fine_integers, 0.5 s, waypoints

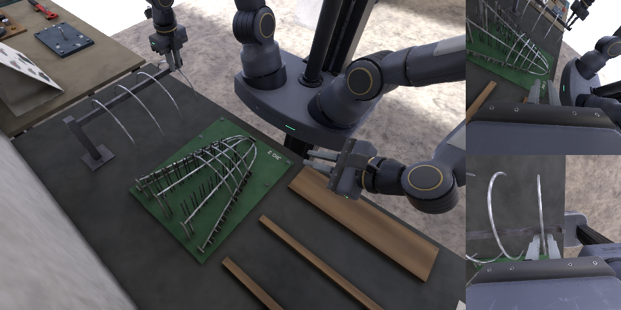R 294 -351 171, -1 0 -100, -100 0 1, 15. L 358 209 211, -7 -85 -51, -87 -20 45, 13. Base. Camera 720 299 684, -43 -40 -81, -66 75 -1
29380,-35087,17136,22194,-22194,-86,1515,35754,20931,21077,18438,-11299,5551,1296,0,0,0

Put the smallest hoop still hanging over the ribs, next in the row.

29382,-35039,17134,22197,-22200,-73,15,35747,20923,21079,18437,-11300,5551,1296,4,3,1
